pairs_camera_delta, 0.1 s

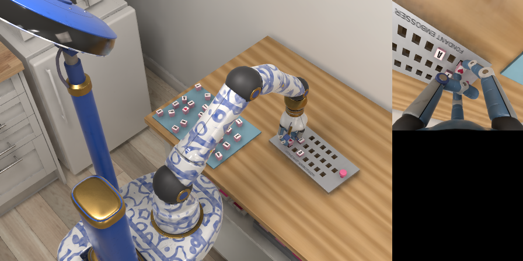R 333 34 1867, 7 66 75, -62 -56 55, 29, tips 0 29 102, 17 10 151, -17 9 151. Base. Camera 1513, -5 -64 -76

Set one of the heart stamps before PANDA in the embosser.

position x=+0 y=+1 z=+2 grip=-15 thumb thumb_x=+0 thumb_y=-1 thumb_z=-1 index index_x=-7 index_y=-1 index_z=-2 middle middle_x=+8 middle_y=-1 middle_z=-2 | base forward=+0 left=+0 turn_left=+0.0
